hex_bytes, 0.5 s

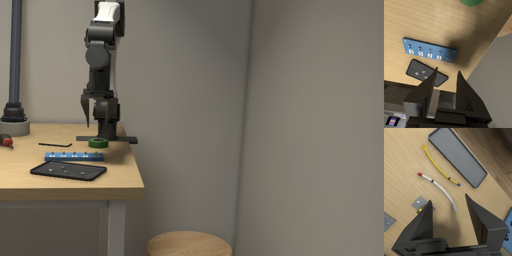R -808 292 1354, 24 83 -50, -41 -38 -83, 75. L -251 305 1485, 2 97 -23, 98 3 20, 45. Camera 404, 1 20 98, 100 -6 0

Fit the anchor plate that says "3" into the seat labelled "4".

80080080080080080000081B8027797FE80B80166E
